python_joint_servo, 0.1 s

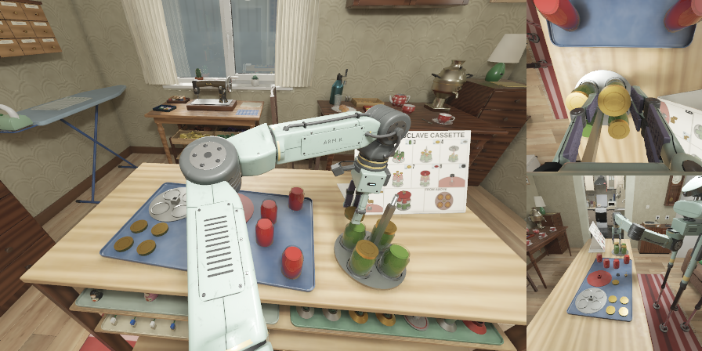R joints -26 110 82 97 -111 -95 23, 681 -214 153, 0 1 -100, 100 -9 0, 52. Torso joints 612. Base. Camera 244 6 559, 82 6 -57, 7 -100 0
arm.servo_j([-0.454, 1.914, 1.437, 1.687, -1.930, -1.664, 0.393])
arm.gripper.move(0.052)
torso.move(0.612)
base.move(0.000, 0.000, 0.000)

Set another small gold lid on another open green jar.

arm.servo_j([-0.410, 1.917, 1.444, 1.661, -1.928, -1.658, 0.376])
arm.gripper.move(0.042)
